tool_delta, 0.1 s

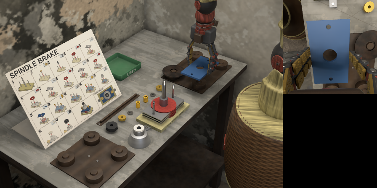R 238 962 1538, 0 100 0, -80 0 60, 89. Base. Camera 1072, 0 58 81, 100 1 0

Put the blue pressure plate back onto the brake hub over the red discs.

R516503469500500500490 B500500500
